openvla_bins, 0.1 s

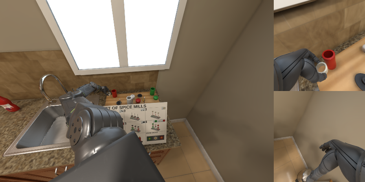R 427 145 56, 0 75 67, 85 -35 40, 81, tips 13 -10 103, 18 89 104, 3 90 105, -11 90 102, -24 88 86. L -280 23 897, 39 68 62, 1 67 -75, 18, tips 12 -18 104, 13 -60 105, 6 -37 53, -9 -35 48, -18 -34 43. Base. Head 58 42. Camera 1618, 0 -75 -67

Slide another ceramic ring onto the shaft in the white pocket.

128 128 128 128 128 128 255 128 128 128 128 128 128 128 128 128 128 128 128 128 128 128 135 122 116 128 138 138 11 128 128 128 128 128 128 128 128 128 128 128 128 128 128 128 128 128 128 128 128
